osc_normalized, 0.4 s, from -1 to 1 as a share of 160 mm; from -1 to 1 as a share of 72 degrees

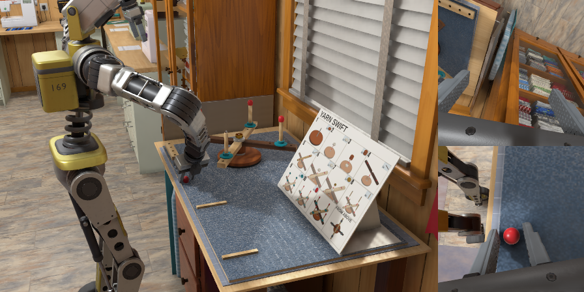R 297 -187 26, -5 52 -85, 99 10 0, 33. L 324 340 437, 26 0 -97, 0 100 0, 110. Base. Camera -227 -1614 778, 38 84 -39, 90 -43 -2

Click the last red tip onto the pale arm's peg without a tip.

[-0.001, 0.002, -0.013, 0.000, 0.000, 0.000, 1.00, 0.000, 0.000, 0.000, 0.000, 0.000, 0.000, -1.00, 0.000, 0.000, 0.000]
